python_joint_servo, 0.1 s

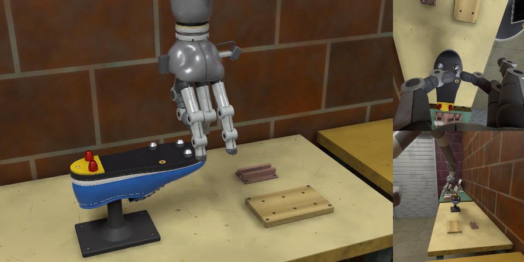R joints 13 39 43 101 -50 62 -137, 583 181 226, 0 0 -100, -96 27 0, 10, tips 0 -19 158, 30 96 176, 0 14 160, -30 95 176. Torso joints 826. Base. Camera -113 767 626, 70 -59 -41, -65 -76 -1
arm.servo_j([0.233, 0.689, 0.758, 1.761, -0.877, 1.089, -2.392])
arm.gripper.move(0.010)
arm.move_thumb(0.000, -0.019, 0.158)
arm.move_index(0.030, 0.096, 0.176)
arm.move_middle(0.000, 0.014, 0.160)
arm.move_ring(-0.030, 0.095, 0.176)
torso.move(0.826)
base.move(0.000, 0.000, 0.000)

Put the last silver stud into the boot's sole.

arm.servo_j([0.162, 0.732, 0.748, 1.689, -0.888, 1.122, -2.372])
arm.gripper.move(0.000)
arm.move_thumb(0.000, -0.012, 0.155)
arm.move_middle(0.000, 0.003, 0.155)
arm.move_ring(-0.030, 0.096, 0.176)
